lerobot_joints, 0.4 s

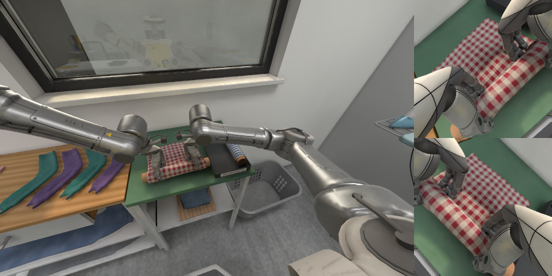R joints 59 42 -54 121 69 -96 69, 531 -69 30, -47 -3 -88, 85 26 -46, 40, tips 14 24 134, 25 81 136, 6 78 135, -11 74 132. L joints 109 48 -118 125 82 -44 91, 523 71 30, -47 -2 -88, -88 15 46, 39, tips 14 -24 134, 25 -80 136, 6 -78 135, -11 -75 132. Torso joints 582. Base. Camera 139 -22 510, 74 -20 -64, -26 -97 0
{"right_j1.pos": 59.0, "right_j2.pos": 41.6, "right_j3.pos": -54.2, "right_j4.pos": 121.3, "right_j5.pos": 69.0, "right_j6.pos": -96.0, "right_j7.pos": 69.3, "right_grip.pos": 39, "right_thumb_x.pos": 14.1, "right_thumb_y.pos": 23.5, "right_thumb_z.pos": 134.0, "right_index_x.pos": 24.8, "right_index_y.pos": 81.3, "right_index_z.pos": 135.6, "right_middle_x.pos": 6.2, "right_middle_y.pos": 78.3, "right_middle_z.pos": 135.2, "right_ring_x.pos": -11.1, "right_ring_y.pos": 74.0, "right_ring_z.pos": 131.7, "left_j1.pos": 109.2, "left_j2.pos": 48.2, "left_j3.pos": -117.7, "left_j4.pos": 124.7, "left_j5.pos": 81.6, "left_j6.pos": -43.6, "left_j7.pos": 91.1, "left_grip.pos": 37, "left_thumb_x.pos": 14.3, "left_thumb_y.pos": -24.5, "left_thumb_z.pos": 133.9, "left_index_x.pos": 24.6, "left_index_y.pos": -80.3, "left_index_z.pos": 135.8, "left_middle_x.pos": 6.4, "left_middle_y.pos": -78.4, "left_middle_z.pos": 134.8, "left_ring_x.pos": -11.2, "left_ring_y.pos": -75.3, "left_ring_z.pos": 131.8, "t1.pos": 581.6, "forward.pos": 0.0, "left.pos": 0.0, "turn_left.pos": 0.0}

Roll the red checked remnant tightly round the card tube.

{"right_j1.pos": 55.3, "right_j2.pos": 43.7, "right_j3.pos": -58.7, "right_j4.pos": 130.6, "right_j5.pos": 50.6, "right_j6.pos": -92.9, "right_j7.pos": 73.2, "right_grip.pos": 24, "right_thumb_x.pos": 15.1, "right_thumb_y.pos": 36.6, "right_thumb_z.pos": 131.5, "right_index_x.pos": 23.9, "right_index_y.pos": 72.3, "right_index_z.pos": 134.6, "right_middle_x.pos": 6.1, "right_middle_y.pos": 74.3, "right_middle_z.pos": 134.3, "right_ring_x.pos": -11.1, "right_ring_y.pos": 74.7, "right_ring_z.pos": 131.6, "left_j1.pos": 105.3, "left_j2.pos": 49.9, "left_j3.pos": -119.3, "left_j4.pos": 133.2, "left_j5.pos": 50.9, "left_j6.pos": -51.8, "left_j7.pos": 112.8, "left_grip.pos": 23, "left_thumb_x.pos": 15.3, "left_thumb_y.pos": -37.5, "left_thumb_z.pos": 131.4, "left_index_x.pos": 24.2, "left_index_y.pos": -70.9, "left_index_z.pos": 134.3, "left_middle_x.pos": 6.4, "left_middle_y.pos": -75.7, "left_middle_z.pos": 134.1, "left_ring_x.pos": -11.2, "left_ring_y.pos": -74.9, "left_ring_z.pos": 131.6, "t1.pos": 582.0, "forward.pos": 0.0, "left.pos": 0.1, "turn_left.pos": 0.0}
